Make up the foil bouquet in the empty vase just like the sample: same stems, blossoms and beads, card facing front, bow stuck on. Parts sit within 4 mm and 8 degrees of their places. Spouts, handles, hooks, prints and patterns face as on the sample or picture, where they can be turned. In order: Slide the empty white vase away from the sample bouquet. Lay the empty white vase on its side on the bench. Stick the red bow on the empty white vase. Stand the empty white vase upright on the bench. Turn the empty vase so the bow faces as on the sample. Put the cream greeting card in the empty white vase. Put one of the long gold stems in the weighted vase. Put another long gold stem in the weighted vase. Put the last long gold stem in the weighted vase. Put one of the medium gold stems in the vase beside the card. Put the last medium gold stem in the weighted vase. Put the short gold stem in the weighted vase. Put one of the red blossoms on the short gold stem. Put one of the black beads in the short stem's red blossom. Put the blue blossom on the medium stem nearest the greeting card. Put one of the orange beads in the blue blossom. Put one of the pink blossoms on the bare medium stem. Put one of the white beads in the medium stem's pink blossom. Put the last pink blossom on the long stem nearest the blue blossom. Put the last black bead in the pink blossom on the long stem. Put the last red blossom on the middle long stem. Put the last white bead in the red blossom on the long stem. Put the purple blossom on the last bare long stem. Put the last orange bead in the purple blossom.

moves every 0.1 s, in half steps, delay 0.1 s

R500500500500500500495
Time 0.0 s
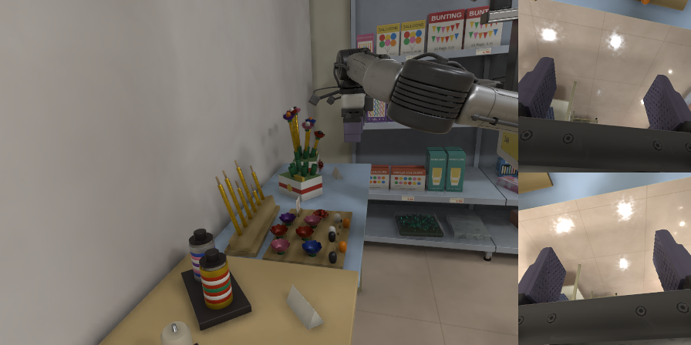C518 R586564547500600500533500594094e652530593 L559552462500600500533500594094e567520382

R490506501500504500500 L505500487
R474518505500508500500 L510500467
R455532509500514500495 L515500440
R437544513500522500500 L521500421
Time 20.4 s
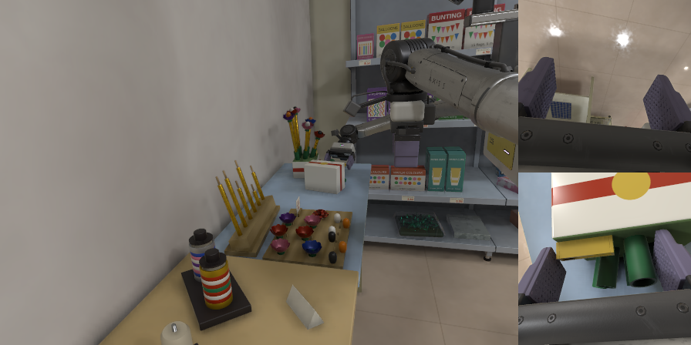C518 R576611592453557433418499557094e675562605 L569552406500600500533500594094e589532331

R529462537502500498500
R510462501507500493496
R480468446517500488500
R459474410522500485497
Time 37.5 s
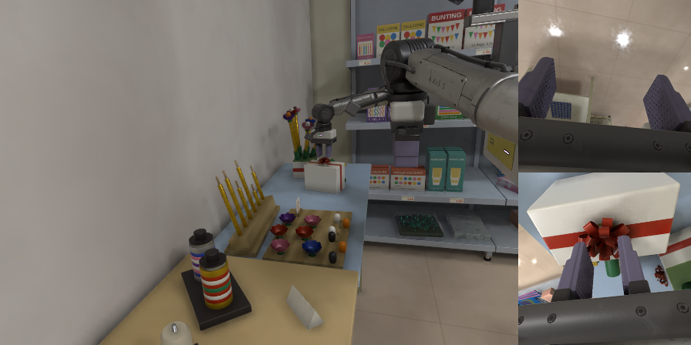C518 R561598585500600501417500556026e641541595 L569552406500600500533500594094e589532331

R500500500500500500497
hold
R500500500500500500497
hold
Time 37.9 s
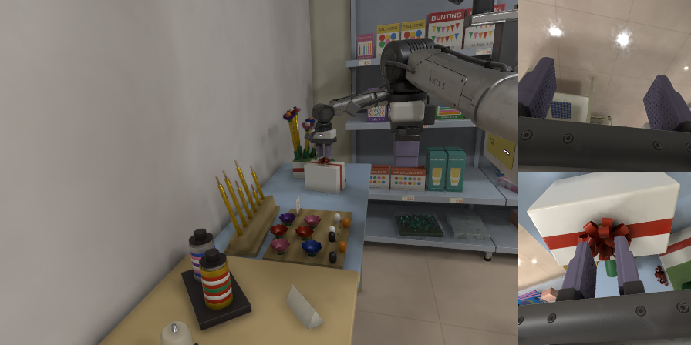C518 R561598585500600501417500556020e641541595 L569552406500600500533500594094e589532331

R500500500500500500497
hold
R500500500500500500497
hold
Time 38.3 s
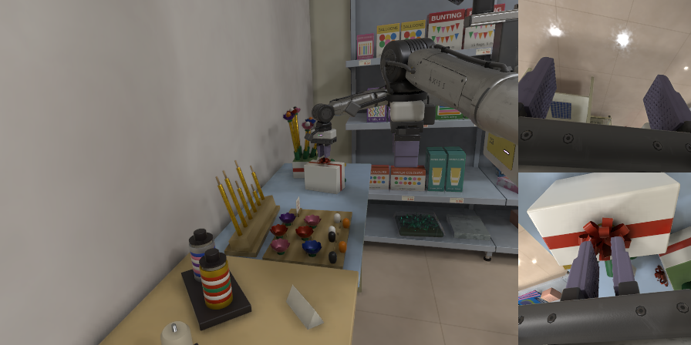C518 R561598585500600501417500556014e641541595 L569552406500600500533500594094e589532331

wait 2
R500502500
R500506500
R500510500500500500497
R500510500500500500497
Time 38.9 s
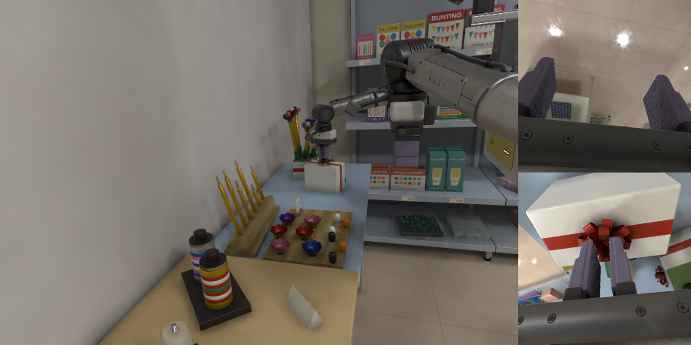C518 R561600585500600501417500556014e641541595 L569552406500600500533500594094e589532331

R500508500
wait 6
R498510500
hold
hold
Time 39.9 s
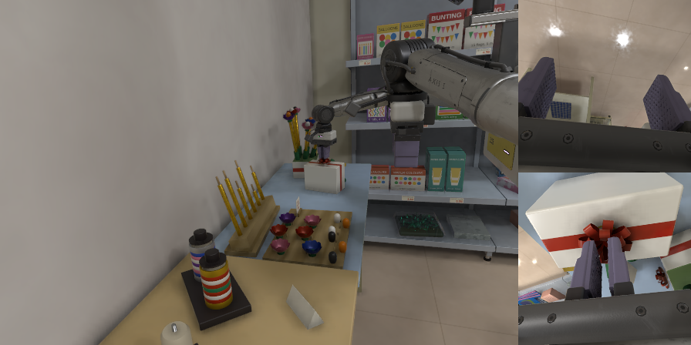C518 R561600585500600500417500556011e641541595 L569552406500600500533500594094e589532331

hold
R500490502498500502500
R505476505495500505540
R522476516482500514540
R540488528467500524540e583514537
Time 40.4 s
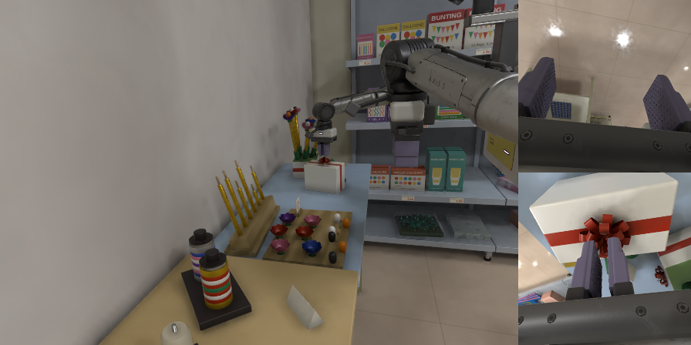C518 R563596586495600493417500556011e646541598 L568552405500600500533500594094e589532331

R551502536457502531540e599524539
R548510535455502531540e594530529
R542518531455500531540
R540526530456500533540
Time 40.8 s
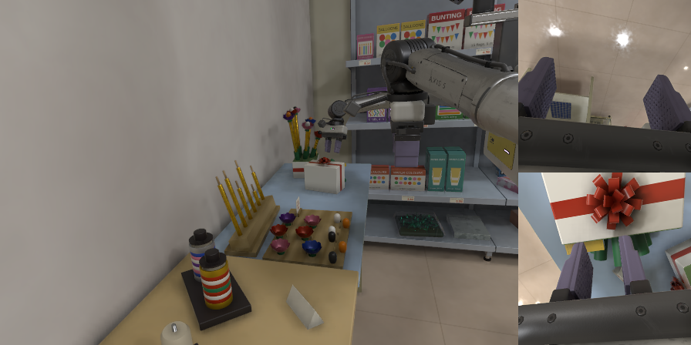C518 R573598593473588462418500557040e666548605 L569552406500600500533500594094e589531330

R540534528456502533540
R538536528455502531540
R531530523463500525536
R520522516474500519500
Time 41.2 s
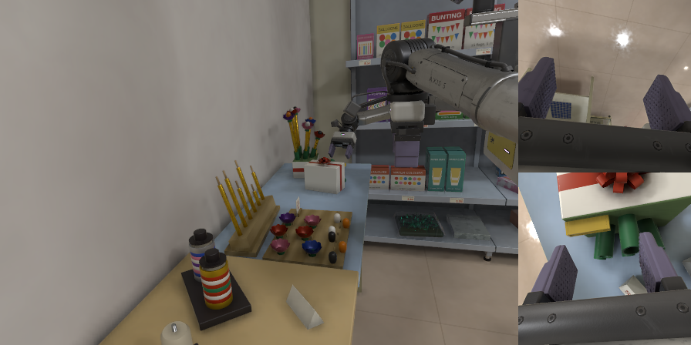C518 R580604599457566439418500558071e676555606 L569552406500600500533500594094e589531330

R509512509487500512500
hold
hold
hold
